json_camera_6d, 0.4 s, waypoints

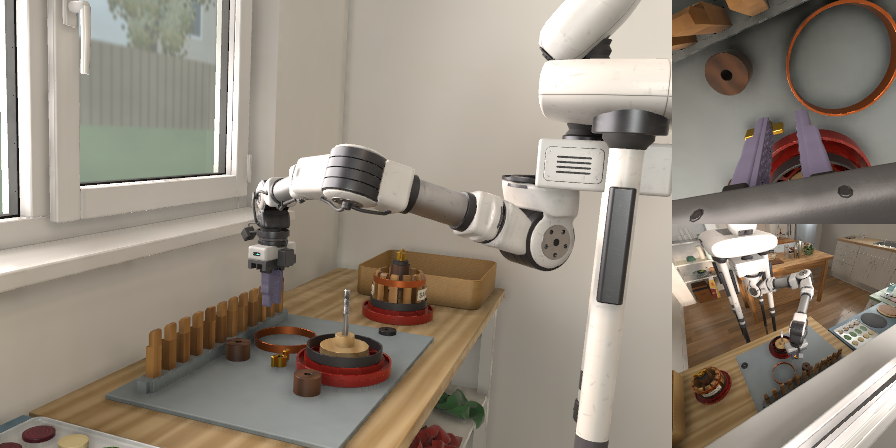R -138 162 1405, -4 99 13, 51 -10 86, 21. Base. Camera 494, 5 -99 -14
{"arm": {"position": [-0.138, 0.162, 1.405], "rotation": [-0.860, -0.100, 0.501, 0.509, -0.097, 0.855], "gripper": 0.021}, "base": [0.000, 0.000, 0.000]}

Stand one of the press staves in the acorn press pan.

{"arm": {"position": [-0.186, 0.151, 1.404], "rotation": [-0.968, -0.009, -0.251, -0.246, -0.151, 0.957], "gripper": 0.024}, "base": [0.000, 0.000, 0.000]}
